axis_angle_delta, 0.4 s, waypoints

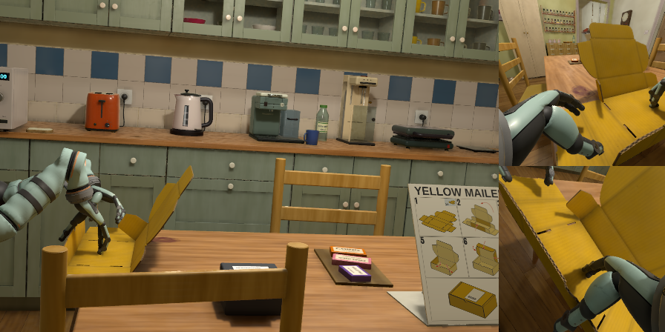R 499 -42 29, -32 -9 -94, 92 22 -33, 81, tips 13 -10 103, 18 89 104, 3 86 104. L 523 177 43, 3 -70 -71, -100 -4 -1, 60, tips 13 -3 104, 18 -75 105, 3 -76 106. Base. Camera 738 -1514 460, 11 98 -14, 99 -10 8

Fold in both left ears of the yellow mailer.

right position: 0.1 -0.2 -1.2; rotation: -0.13 0.99 0.08 2.6; thumb: -0.1 0.1 0.0; index: -0.1 0.0 0.0; middle: -0.1 3.0 -0.9
left position: -4.1 -0.9 -0.3; rotation: 0.00 0.98 -0.20 0.3; gripper: 5.9; index: -0.1 0.0 0.0
base: 0.0 0.0 0.0
